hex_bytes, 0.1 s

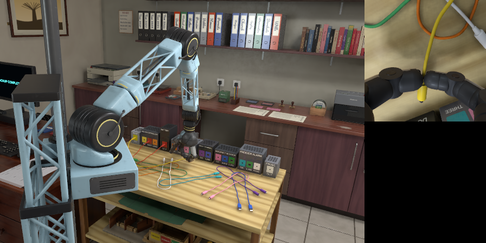R 50 729 1571, -4 100 7, -57 -9 81, 0, tips 0 -15 157, 30 111 168, 0 8 159, -30 108 170. Base. Camera 1565, 1 31 95, 100 -4 0

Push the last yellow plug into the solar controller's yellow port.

800800800800800800FFF800800800800800800800800800800800800800800800
